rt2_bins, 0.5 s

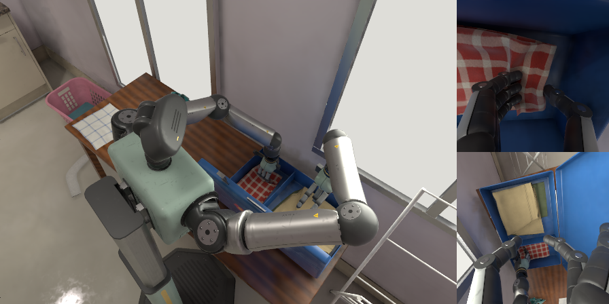R 499 -297 379, -1 -1 -100, -100 -1 1, 35, tips 0 -27 145, 23 103 129, 0 26 146, -23 102 129. L 603 38 34, 11 6 -99, 98 14 12, 36, tips 0 27 145, 23 -26 146, 0 -27 147, -23 -26 146. Base. Camera -149 -546 1452, 38 46 -80, 77 -64 0

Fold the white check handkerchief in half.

0 128 128 128 128 128 128 183 128 128 128 128 128 128 128 128 128 128 128 128 129 128 129 128 125 127 175 128 128 128 128 128 128 128 128 128 128 128 128 128 128 128
